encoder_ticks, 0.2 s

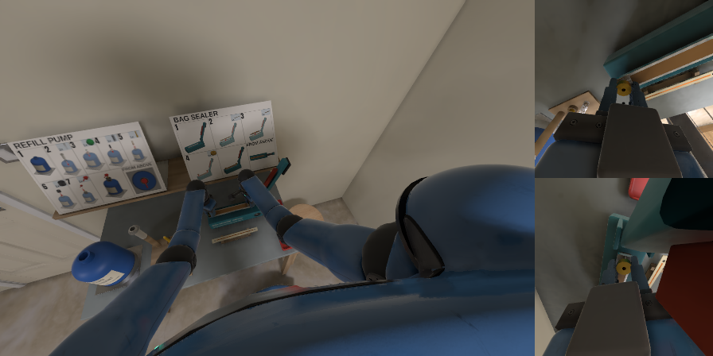R joints -12 27 57 0 -83 81, 577 -110 111, 1 0 -100, -93 -36 -1, 26. L joints -13 31 50 0 -81 -29, 592 100 112, -1 0 -100, -67 -75 1, 25. Torso joints 830. Base. Camera 99 -26 968, 56 -21 -80, -35 -94 0
1912,2352,2695,2048,1101,2966,26,1904,2402,2614,2052,1125,1716,25,830,0,0,2048

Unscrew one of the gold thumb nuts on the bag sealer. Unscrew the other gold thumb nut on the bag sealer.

1913,2354,2693,2050,1100,2664,16,1905,2401,2615,2053,1127,2017,16,830,0,0,2048
